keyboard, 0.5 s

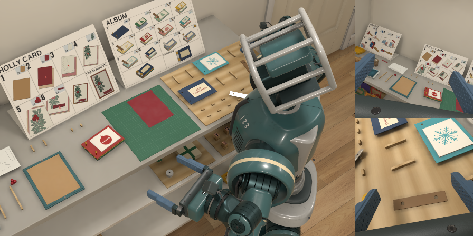R 323 1405 1580, -73 61 -31, -40 -1 92, 104. L -15 961 655, -82 7 57, 57 -1 82, 110. Base. Camera 2287, 1 75 66, 100 -1 0

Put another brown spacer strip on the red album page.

R> d1 f32
